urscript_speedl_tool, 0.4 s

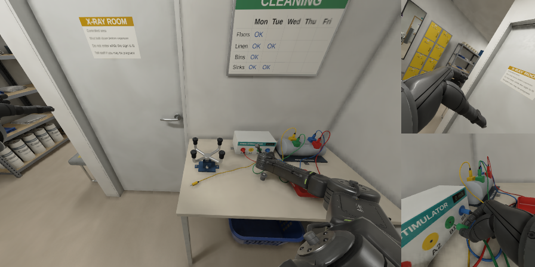R 377 555 614, -9 64 76, 98 -6 17, 2, tips 15 30 104, 13 50 105, 5 38 52, -8 36 47, -18 35 43. L -401 110 293, 2 18 98, 97 23 -6, 81, tips 13 10 103, 18 -89 104, 3 -89 105, -11 -90 102, -24 -88 86. Base. Head -28 33. Camera 604, 0 55 84, 100 0 0

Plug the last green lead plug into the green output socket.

speedl(in_tool([0.013, -0.003, 0.004, -0.07, -0.01, 0.06]), a=5) # right
rq_move(255) # right
set_thumb([0.000, 0.000, 0.000]) # right
set_index([0.000, 0.000, 0.000]) # right
set_middle([0.000, 0.000, 0.000]) # right
set_ring([0.000, 0.000, 0.000]) # right
set_little([0.000, 0.000, 0.000]) # right
speedl(in_tool([0.000, 0.000, 0.000, 0.00, 0.00, 0.00]), a=5) # left
rq_move(0) # left
set_thumb([0.000, 0.000, 0.000]) # left
set_index([0.000, 0.000, 0.000]) # left
set_middle([0.000, 0.000, 0.000]) # left
set_ring([0.000, 0.000, 0.000]) # left
set_little([0.000, 0.000, 0.000]) # left
set_base([0.000, 0.000, 0.000])
set_head([0.00, 0.00])
